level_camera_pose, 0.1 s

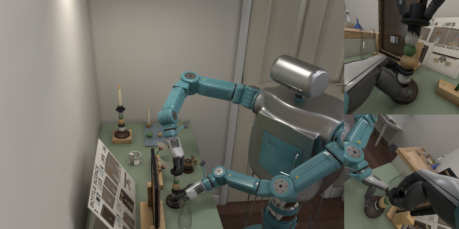R 35 878 1122, -1 100 -2, 29 -1 -96, 22, tips 15 28 124, 24 65 125, 6 66 125. L 36 1038 1121, -73 62 28, 45 13 89, 54, tips 16 -12 124, 21 -81 125, 4 -82 125. Base. Camera 1068, 1 48 88, 100 -2 0
R509719531499600498529499404022t500500500i500500500m500500500 L509759530427562528545513589054t500500500i500500500m500500500 B500500500

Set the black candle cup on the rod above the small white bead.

R508720531498600498515499401007t501508498i500496499m500496499 L509762530428564528545512589056t490504499m498502501
